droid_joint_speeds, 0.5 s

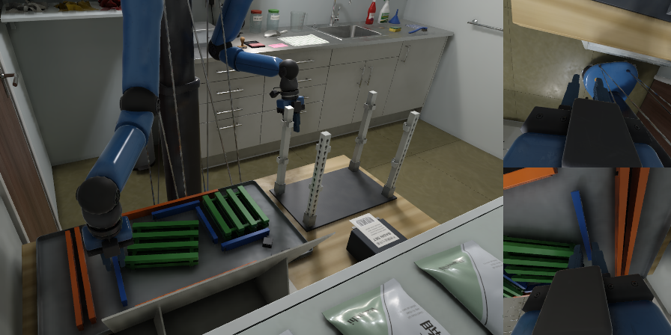R joints 47 20 67 -3 -93 -27, 377 -553 65, -12 4 -99, -34 -94 0, 19. L joints 8 -33 127 4 -80 -24, 288 228 115, 25 -4 -97, -27 -96 -4, 29. Torso joints 845. Base. Camera 977 -754 730, -56 62 -56, 72 69 5

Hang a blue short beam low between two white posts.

[0.00, 0.02, -0.08, 0.00, 0.06, 0.01, 0.79, 0.00, 0.01, -0.01, 0.00, 0.00, 0.00, 0.69, 0.000, 0.000, 0.000, 0.000]
